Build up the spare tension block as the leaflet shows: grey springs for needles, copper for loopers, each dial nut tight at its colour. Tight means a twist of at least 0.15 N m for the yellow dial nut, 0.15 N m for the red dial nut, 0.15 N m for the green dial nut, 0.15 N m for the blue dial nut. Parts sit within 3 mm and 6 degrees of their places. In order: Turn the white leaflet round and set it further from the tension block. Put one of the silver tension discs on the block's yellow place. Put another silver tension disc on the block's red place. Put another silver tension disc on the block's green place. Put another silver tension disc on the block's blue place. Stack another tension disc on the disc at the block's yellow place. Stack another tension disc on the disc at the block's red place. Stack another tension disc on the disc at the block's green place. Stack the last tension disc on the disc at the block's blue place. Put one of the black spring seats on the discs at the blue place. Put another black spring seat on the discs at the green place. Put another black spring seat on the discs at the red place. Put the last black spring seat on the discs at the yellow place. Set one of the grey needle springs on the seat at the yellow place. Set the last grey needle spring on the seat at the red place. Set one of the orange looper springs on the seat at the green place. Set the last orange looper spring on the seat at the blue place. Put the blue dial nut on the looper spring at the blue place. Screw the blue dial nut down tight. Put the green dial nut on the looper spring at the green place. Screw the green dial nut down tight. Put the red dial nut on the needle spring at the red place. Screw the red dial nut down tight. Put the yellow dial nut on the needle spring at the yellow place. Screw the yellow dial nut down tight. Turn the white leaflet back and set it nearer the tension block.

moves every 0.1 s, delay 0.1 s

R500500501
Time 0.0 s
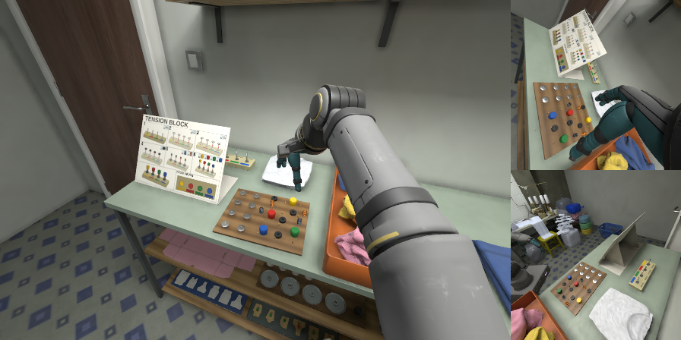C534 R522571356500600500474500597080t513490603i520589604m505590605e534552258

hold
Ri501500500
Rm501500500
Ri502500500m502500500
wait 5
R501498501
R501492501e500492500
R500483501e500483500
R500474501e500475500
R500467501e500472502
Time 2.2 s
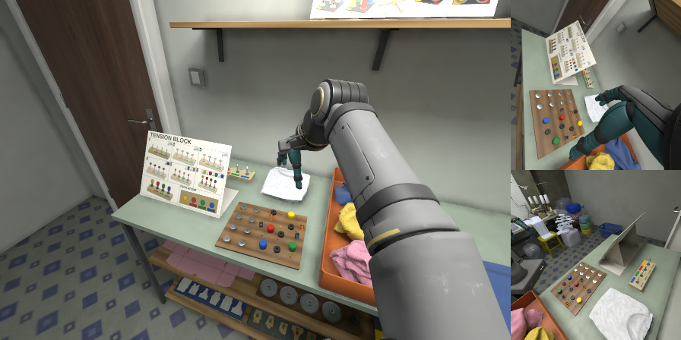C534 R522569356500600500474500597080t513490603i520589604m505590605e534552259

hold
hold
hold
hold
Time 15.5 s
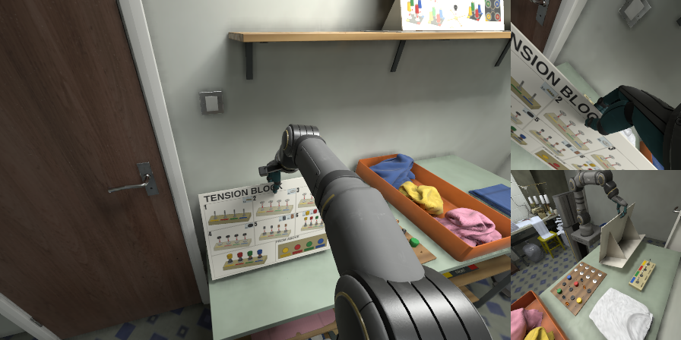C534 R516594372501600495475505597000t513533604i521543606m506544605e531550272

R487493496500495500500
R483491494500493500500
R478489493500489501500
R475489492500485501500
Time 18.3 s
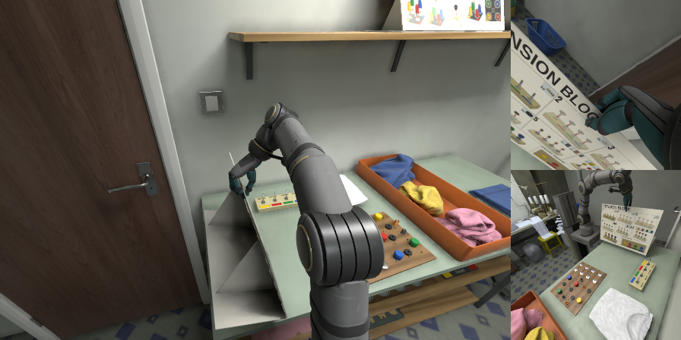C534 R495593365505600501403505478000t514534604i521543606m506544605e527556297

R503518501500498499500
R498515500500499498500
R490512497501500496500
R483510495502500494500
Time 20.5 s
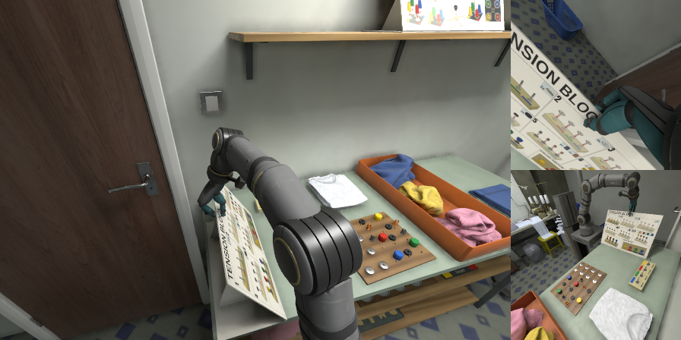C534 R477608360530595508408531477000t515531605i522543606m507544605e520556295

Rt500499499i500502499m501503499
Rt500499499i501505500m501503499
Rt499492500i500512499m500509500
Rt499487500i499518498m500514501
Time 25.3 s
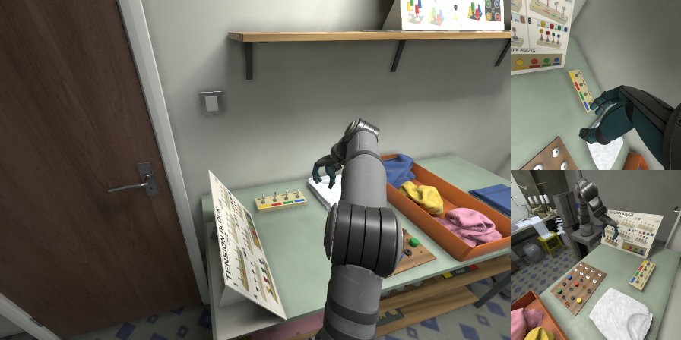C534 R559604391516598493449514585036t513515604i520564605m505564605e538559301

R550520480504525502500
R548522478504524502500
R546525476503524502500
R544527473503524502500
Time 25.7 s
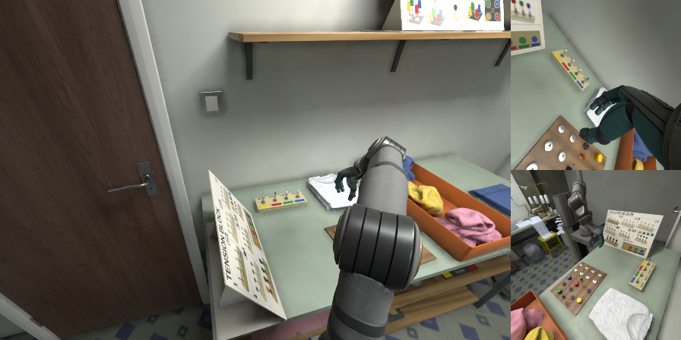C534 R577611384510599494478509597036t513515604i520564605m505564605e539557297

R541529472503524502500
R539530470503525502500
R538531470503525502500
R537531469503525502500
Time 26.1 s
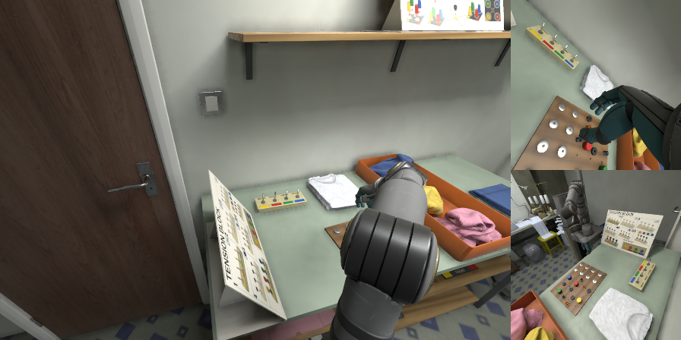C534 R590621374506600495505505600036t513515604i520564605m505564605e540555293

R537531469503524502500
R537532469503524502500
R535534470503524502500
R532535473503523502500
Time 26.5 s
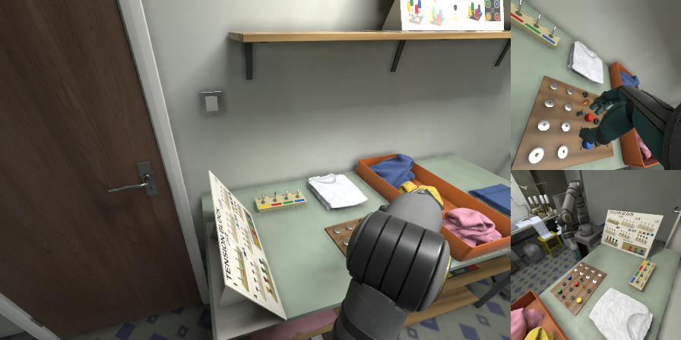C534 R602631364502600497532502595036t513515604i520564605m505564605e542555291

R524536480502519502500e507505511
R516536487502513501500e508507513
R507532494e508507512
R503526497500503500500e508505508
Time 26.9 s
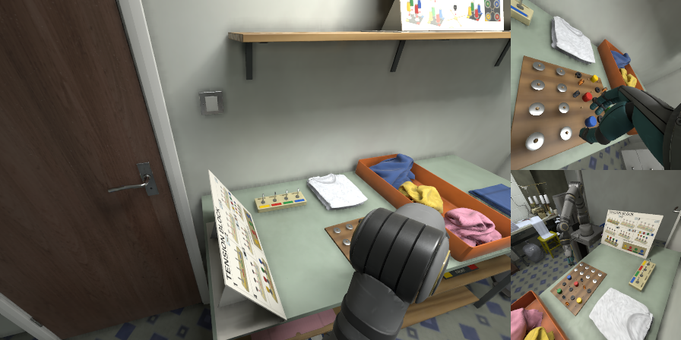C534 R610643358500600500551500586036t513515604i520564605m505564605e544556293

R500516499
R500508500
hold
hold
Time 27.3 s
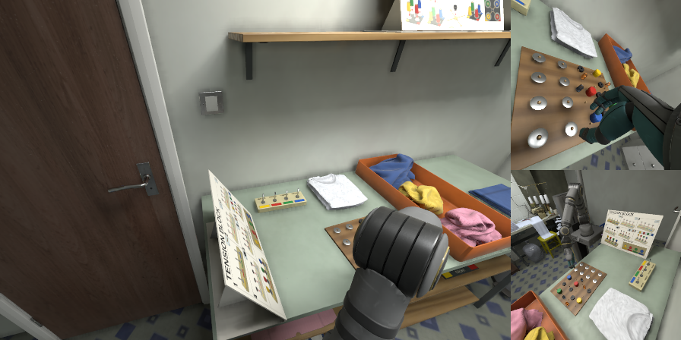C534 R610649357500600500552500585036t513515604i520564605m505564605e547558296

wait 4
R499509500
R499518499
R498526498
R498528498
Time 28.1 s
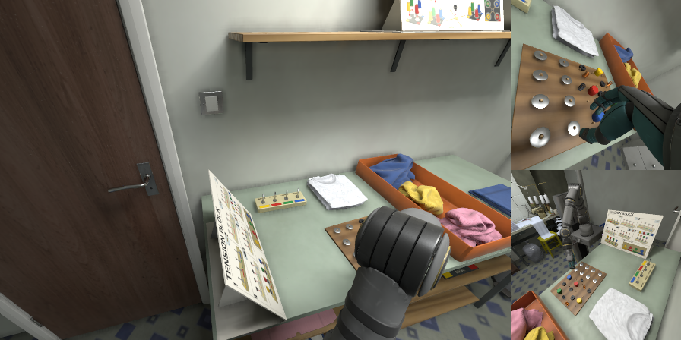C534 R610652357500600500552500585036t513515604i520564605m505564605e548558296

R498527498
R499524499
R499519500
R499515500
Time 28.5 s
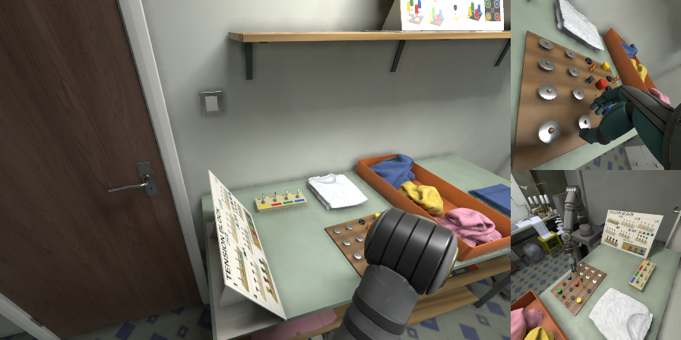C534 R610660356500600500552500585036t513515604i520564605m505564605e552560298

hold
R500504500
hold
hold
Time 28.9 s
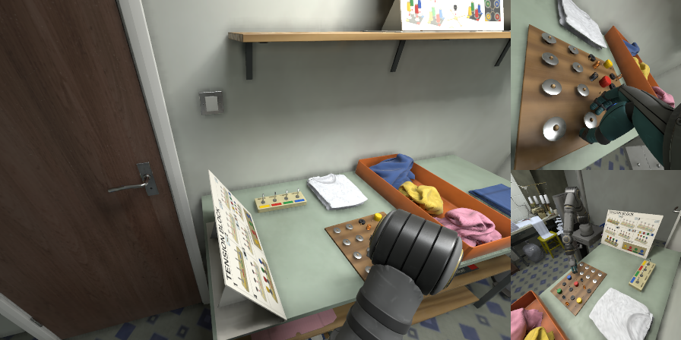C534 R609664356500600500552500585036t513515604i520564605m505564605e554561298

hold
Rt499505500i500495500m500495500
hold
Ri500495500m500495500
Rt500504500i500495500m500495500
Ri500496500m500496500
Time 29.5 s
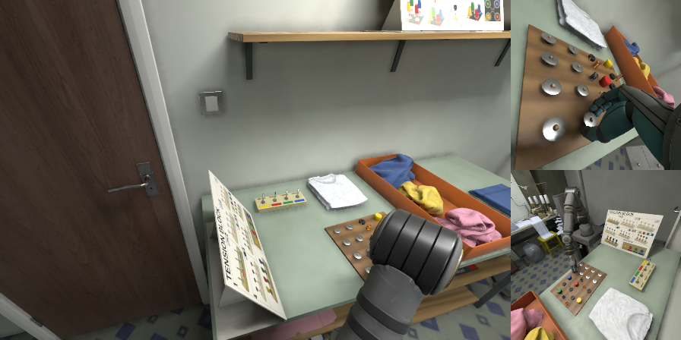C534 R609664356500600500552500585027t512520604i520559605m505559605e555562298

Rt500501500
Rt500503499m500499499
Rt501508498i499497499m500498499
Rt501511497i499496498m500496498
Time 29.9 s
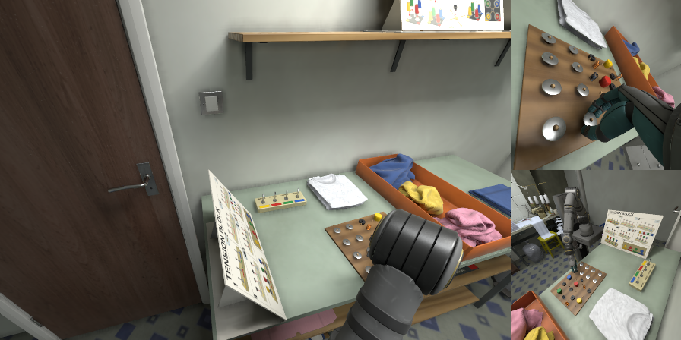C534 R609663356500600500552500585023t512520604i520556606m505556605e555562298

hold
R500497500i499494499m500495499
R500491500
R499481501
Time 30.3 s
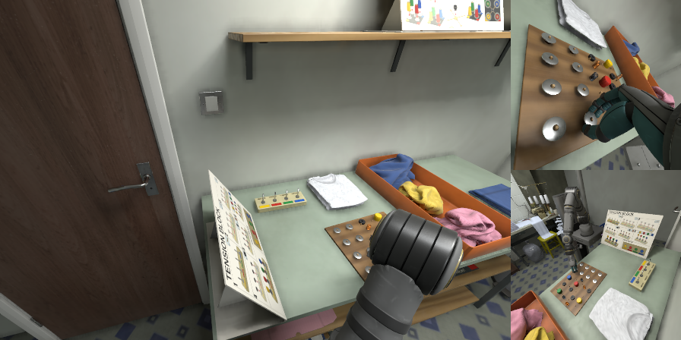C534 R609663356500600500552500585021t513522604i520556605m505557605e554561298

R499472501
R496462504500498500500
R492454508500496500500
R482452517500493500500
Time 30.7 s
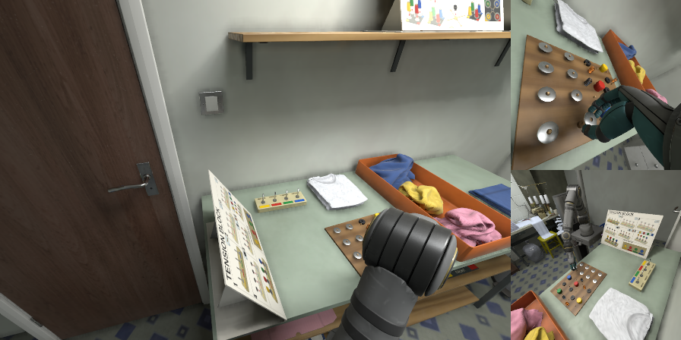C534 R609656357500600500551500586021t513522604i520556605m505556605e550559296

R472455528500492500500
R461466538500491500500
R454478545500491500500
R450488549500490500500
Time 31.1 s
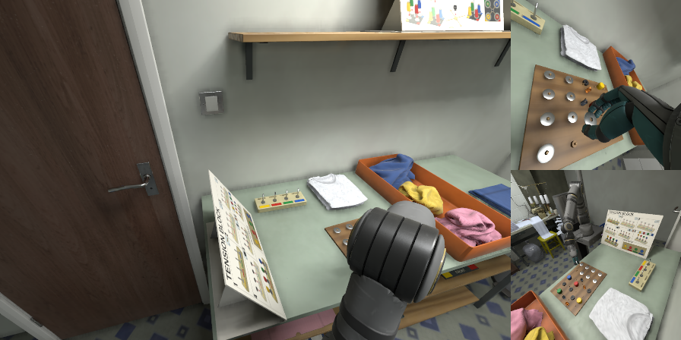C534 R602641364500600500544500590021t513522604i520556605m505556605e542556293

R448495550500490500500
R446498550500490500500
R445500548500490500500
R444500547500490500500
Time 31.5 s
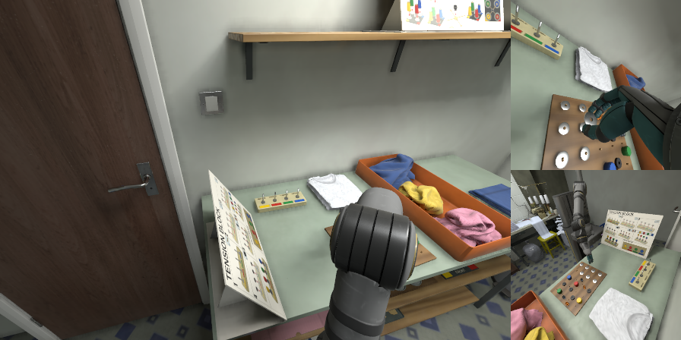C534 R585638380500600500534500594021t513522604i520556605m505556605e538557298

R443500545500490500500
R441500544500491500500
R440500542501491501500
R440500541501490501500
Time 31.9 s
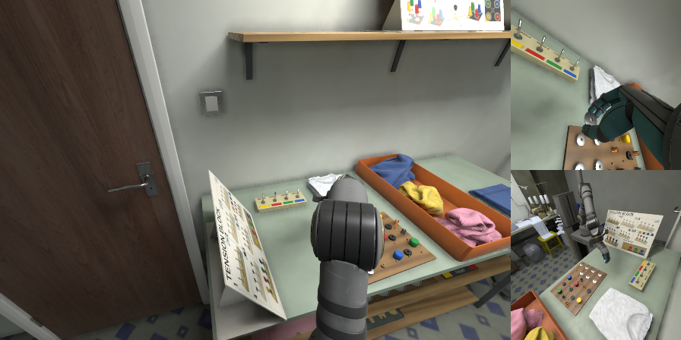C534 R567638396500600499523501597021t513522604i520556605m505556605e533560305

R439500539501490500500
R439500538500490500500
R438500537500490500500e477521522
R438500536500490500500
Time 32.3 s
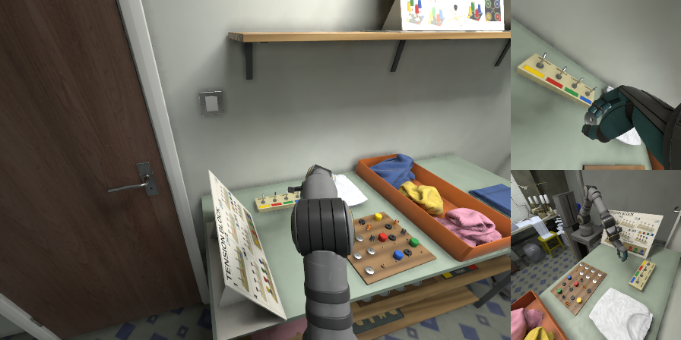C534 R547638409500600500512500599021t513522604i520556605m505556605e527565312

R437499536501490500500
R439500535501491500500t500509499m500494498
R443500533501491501500
R451505529500493501500
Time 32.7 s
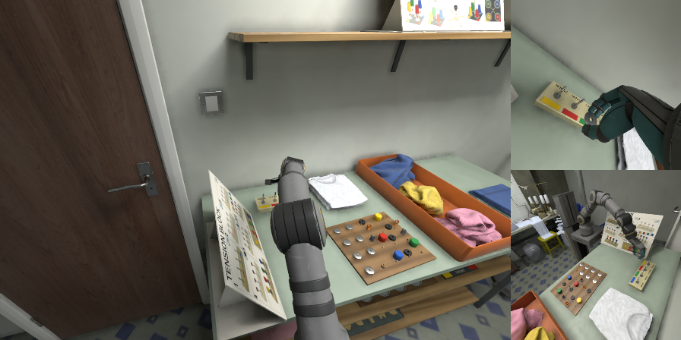C534 R527638421500600500501500600021t513522604i520555605m505556605e520574319

R461512522501494501500
R473518515501496500500t500509498i500497499m500496498
R485520508t500508498
R494517504t500507498m500497499
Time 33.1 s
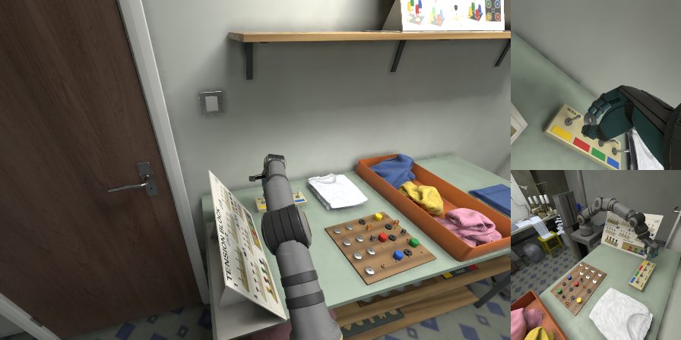C534 R513641429500600500494500600021t512521605i520555605m506556605e517584326

hold
Rt500509498
Rt501510498i499496499m499495498
hold
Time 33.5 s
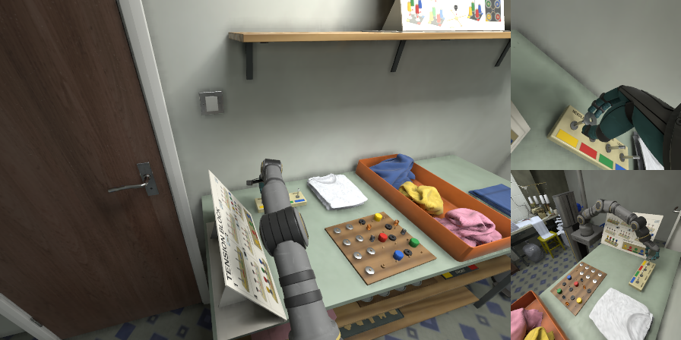C534 R511646430500600500493500600021t512521604i521555605m506556605e516586327

hold
hold
hold
hold
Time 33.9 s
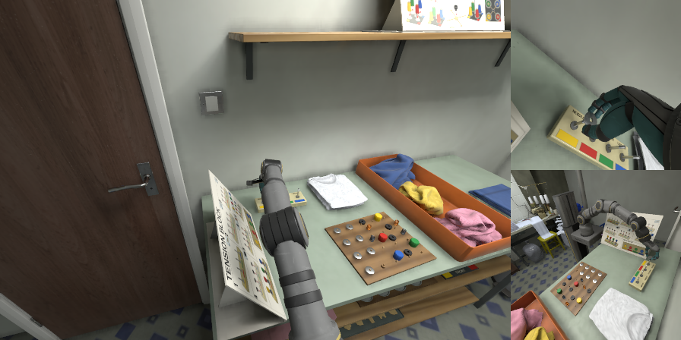C534 R511646430500600500493500600021t512522604i520555605m505556605e516586327

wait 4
R501500502
R501502504
R501504504
R500504503
R500504501
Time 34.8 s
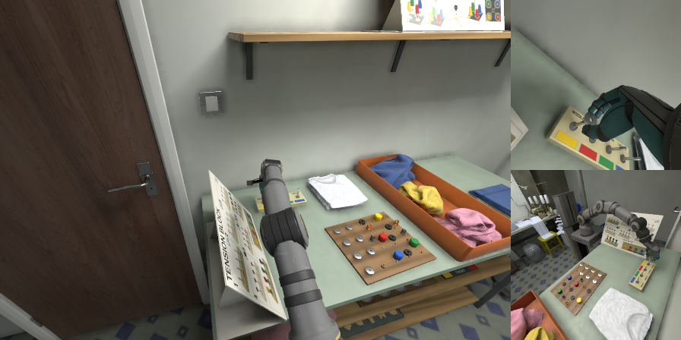C534 R512646431500600500493500600021t512522604i520555605m505556605e517588328

R500503500
R500503500
R500502500
R500502500
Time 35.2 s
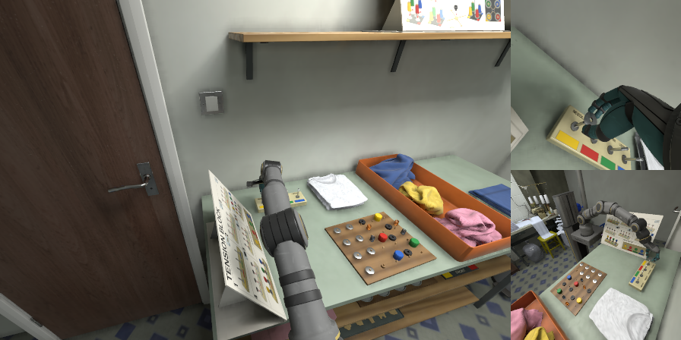C534 R511648431500600500493500600021t512522604i520555605m505556605e517588328

R501501500
R501501501
R501501501
R501502501
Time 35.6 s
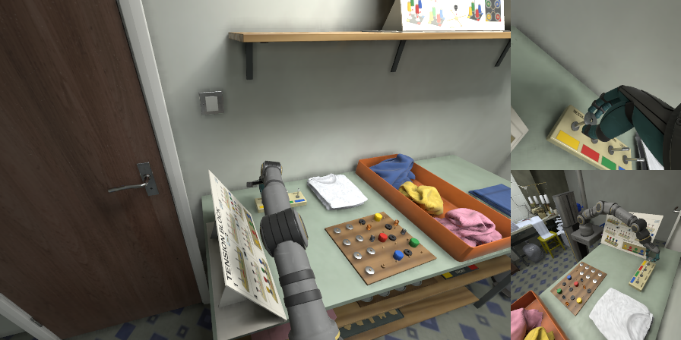C534 R511648432500600500493500600021t512522604i520555605m505556605e517589328

R501502500
R501503499
R500505499
R500506499
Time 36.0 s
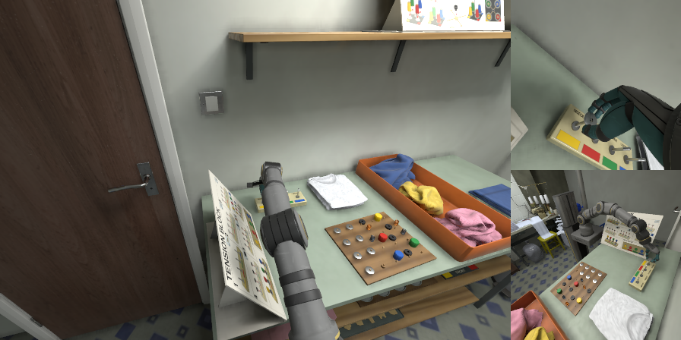C534 R512649432500600500493500600021t512522604i520555605m505556605e517589328

R500507499
R500506500
R500505500
hold
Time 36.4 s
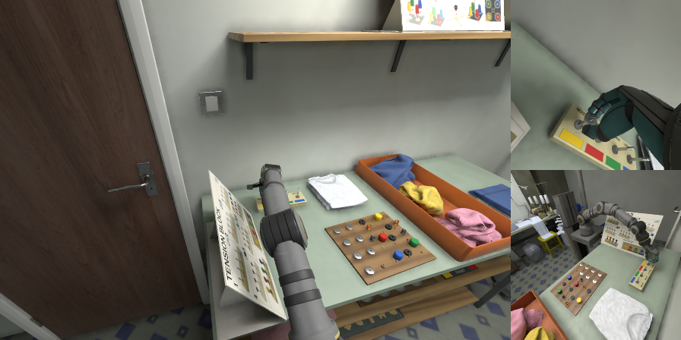C534 R511652431500600500493500600021t512522604i520555605m505556605e517590328

R501502500
R501501501
hold
R500500500
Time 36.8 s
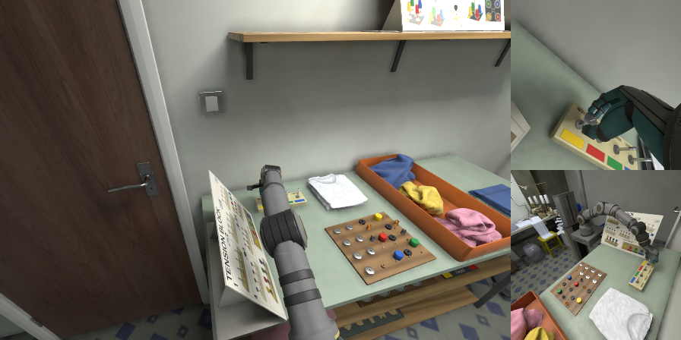C534 R511652432500600500493500600021t512522604i520555605m505556605e517590329

hold
R500501499
R501501499
hold
R501501500
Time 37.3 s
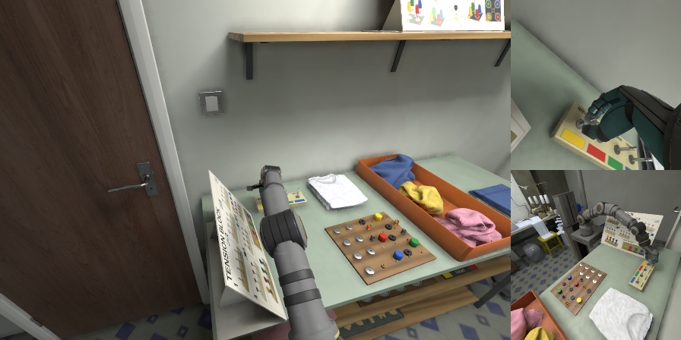C534 R511653431500600500493500600021t512522604i520555605m505556605e517590329

R500503500
R500506500
R500510500
R501513500
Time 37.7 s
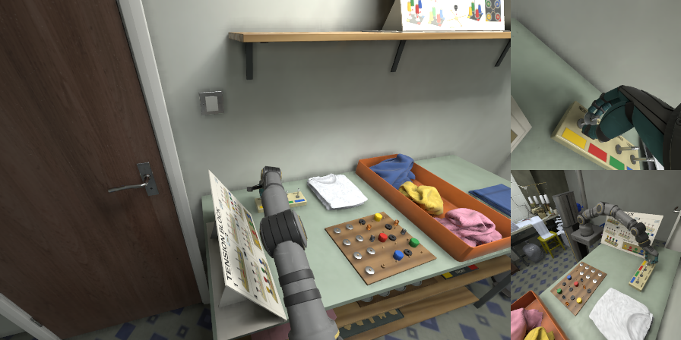C534 R511654431500600500493500600021t512522604i520555605m505556605e517590329

R501515500
R501514500
R500509500
hold
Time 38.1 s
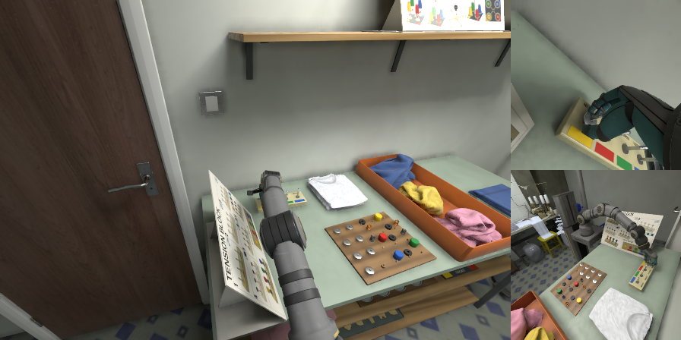C534 R512658431500600500493500600021t512522604i520555605m505556605e517592329

R500501500
hold
hold
R500500500500499500500t501508498m501497499
Rt500503500i500499500m500499500
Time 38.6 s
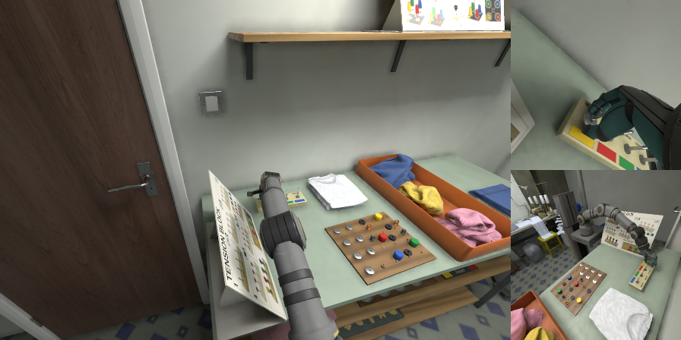C534 R512660432500600500493500600021t512522604i520555605m505556605e517593330

R500499500500498500500t500499500i500501500m500501500
R501497500500498500500t500499500i500501500
R501487500t500498500i500502500m500502500
R501474500t500498500i500503500m500502500
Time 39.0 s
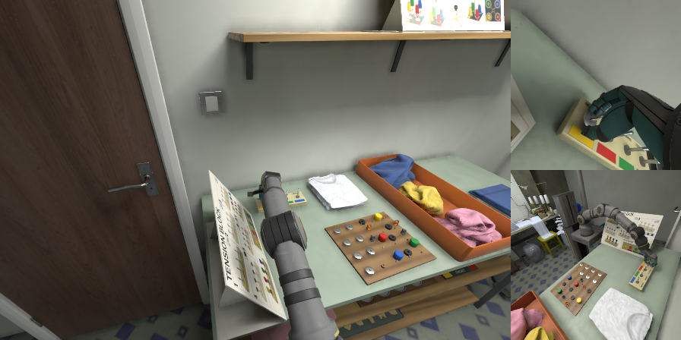C534 R511659432500600500491500600024t512520605i520557605m505557605e517593330

R502460499500501500500t500495500i500506500m500506500
R506451496500504500500i500506500m500505500
R520454486500506500500t501497500
R536461476500508500500
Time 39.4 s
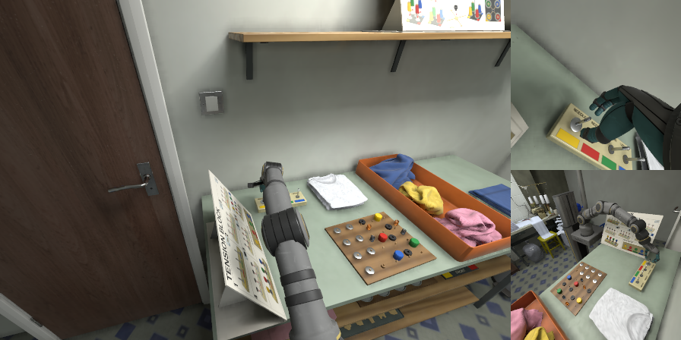C534 R512649431500600500492500600033t512516605i521562605m505562605e517588328

R550474466499509500500
R556485462499509500500
R559493459499509500500
R560498459499509500500
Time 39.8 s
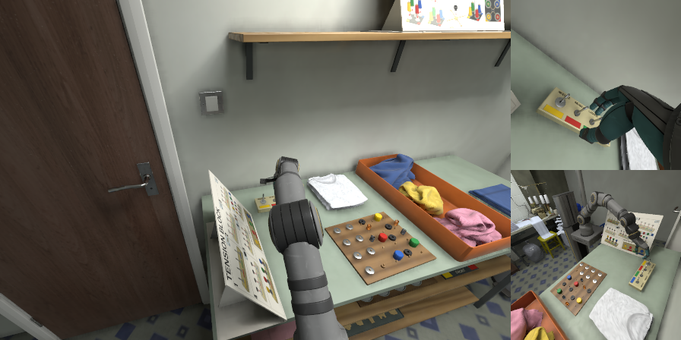C534 R528638421500600501503499600036t513515605i521564605m505563605e520574320

R560499458499509500500e516474473
R560500458499509500500e516477474
R559500457500509500500e516480474
R558500456500509500500e517481475
